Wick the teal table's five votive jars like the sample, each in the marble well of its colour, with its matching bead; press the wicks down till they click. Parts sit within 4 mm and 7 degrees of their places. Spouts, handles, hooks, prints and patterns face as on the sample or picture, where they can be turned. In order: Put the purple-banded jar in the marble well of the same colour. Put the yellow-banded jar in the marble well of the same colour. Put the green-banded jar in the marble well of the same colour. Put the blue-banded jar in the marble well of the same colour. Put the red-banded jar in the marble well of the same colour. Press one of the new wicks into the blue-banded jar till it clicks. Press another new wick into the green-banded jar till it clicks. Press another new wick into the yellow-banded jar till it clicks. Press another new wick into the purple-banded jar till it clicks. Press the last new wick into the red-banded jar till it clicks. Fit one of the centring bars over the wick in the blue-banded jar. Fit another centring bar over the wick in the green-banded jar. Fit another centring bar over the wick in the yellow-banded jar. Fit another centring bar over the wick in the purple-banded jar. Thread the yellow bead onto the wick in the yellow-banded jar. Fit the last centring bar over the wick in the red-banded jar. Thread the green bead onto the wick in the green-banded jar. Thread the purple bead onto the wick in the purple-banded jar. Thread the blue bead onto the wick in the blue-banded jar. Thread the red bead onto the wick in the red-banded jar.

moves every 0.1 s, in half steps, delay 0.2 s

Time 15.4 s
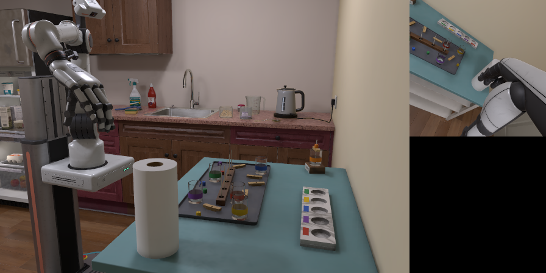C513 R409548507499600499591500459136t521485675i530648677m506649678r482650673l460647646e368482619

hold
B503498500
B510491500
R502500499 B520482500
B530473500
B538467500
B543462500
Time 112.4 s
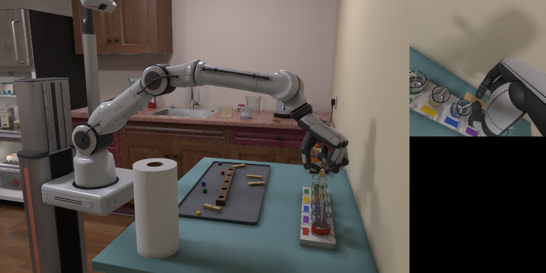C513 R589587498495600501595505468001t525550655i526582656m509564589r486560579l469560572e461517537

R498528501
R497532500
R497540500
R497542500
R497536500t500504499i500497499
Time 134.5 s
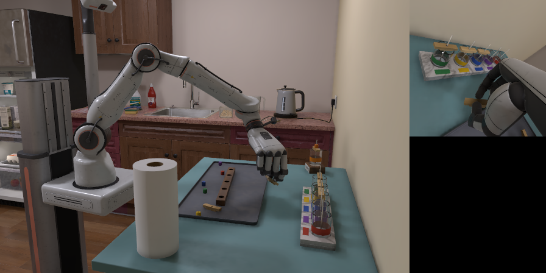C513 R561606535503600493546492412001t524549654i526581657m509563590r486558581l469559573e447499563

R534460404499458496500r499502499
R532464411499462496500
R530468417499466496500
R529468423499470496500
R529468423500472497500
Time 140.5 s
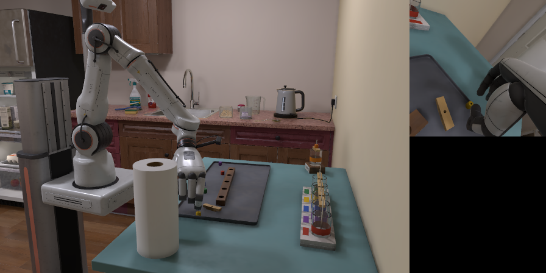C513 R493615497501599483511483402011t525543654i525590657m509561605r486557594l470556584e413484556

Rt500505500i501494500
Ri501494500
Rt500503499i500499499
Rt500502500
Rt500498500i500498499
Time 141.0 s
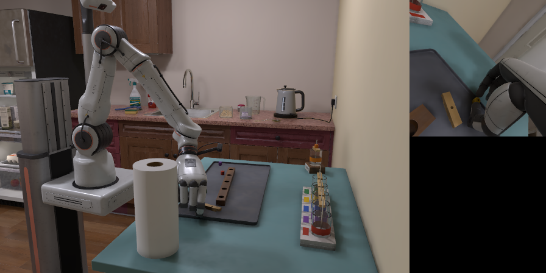C513 R494621497501599483511483402004t525548655i526585658m509562605r486557594l470556584e418485555

Rt500499499i500495498m500500499r500501498l501500499
Rt500501499i500494498m500499495r500500496l501500496
Rr500500496
Ri501495498m500500495r500500496l501500496
Rm500500495r500500496l500501497
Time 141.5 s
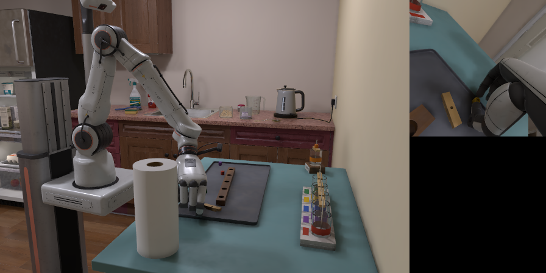C513 R493621497501599483511483402002t525549654i525584657m509561602r486557591l470556582e418485555

Rm500500496r500501496l500501497
Rm500500496r500501496l500501497
Rm500501497r500501497l500501497
Rr500502498
Rm500501498r499502498
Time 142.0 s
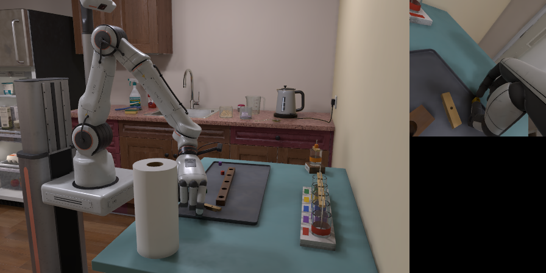C513 R493620497501599483511483402002t525549654i525584657m509561596r486557585l470557577e418485555

Rm500501499
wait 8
Rr501501500
hold
hold
hold
hold
Rr499500499
hold
hold
hold
hold
hold
hold
hold
Rr501500500
hold
hold
hold
Rr499500500
hold
hold
hold
hold
hold
hold
R501496502
R517482504500496500500
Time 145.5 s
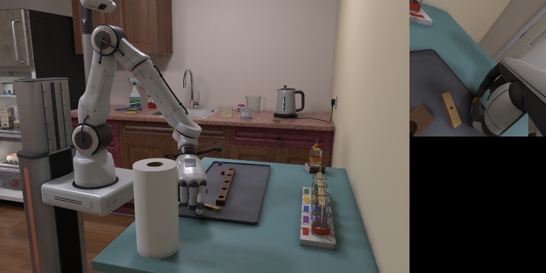C513 R493620497501599483511483402003t525549654i525584657m509563593r486560583l469558575e418485555

R538466508500490500500
R570458515500482500500t500502499i500497499
R599458519502474499500
R615460521503470500500t500503501i500497501m500499513r501497511l500498510
R620458522503468500500t500503502
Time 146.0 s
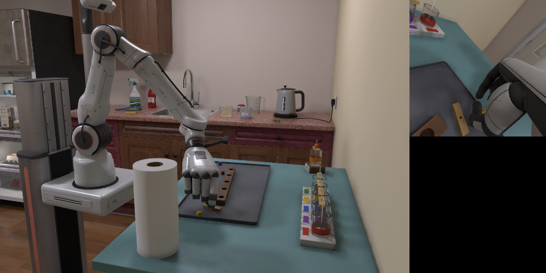C513 R505614499503599483520483404000t525551653i526580655m509563593r486560583l469558575e417485556

R620460522503466500500t499503501i500496501r500499508l501499507
R620460522504462499500t500504500i501496500
R622460521503462497500t500504500
R620458522503462497500t500504500i500498500
R620458522503462497500t500499500
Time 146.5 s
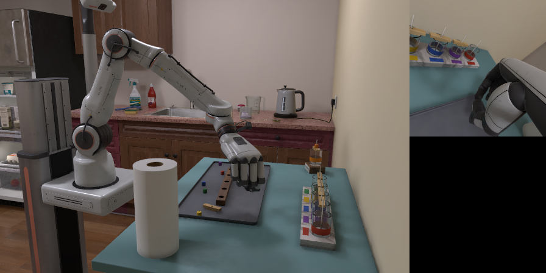C513 R538603506505599487550486414000t524555654i527575657m509561605r486557593l470556585e426488555

R620458519503464497500t500501499i500497499m500500498r499500498l500500498
R623458519503464497500m500500496r499500496l500500496
R622458521503464497500t501504498i501496498m500499495r500500496
R619458520503468497500t500502499i500497499m500500495r500500496l501501496
R609462518502474496500i500498499m500500496r500501497
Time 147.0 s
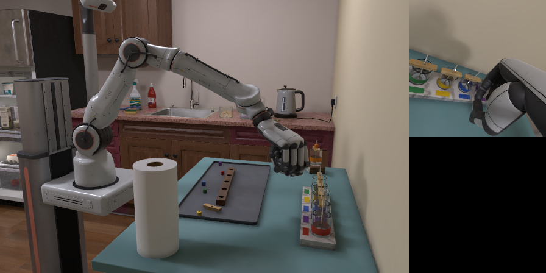C513 R571593512507599491576489436000t524556655i527574657m509562602r486557590l470556582e441495553

R585478515502482496500t500502499m500501497l500501498
R555494509502488496500r500501498l500500499
R525498502r500501499
R507498499
hold
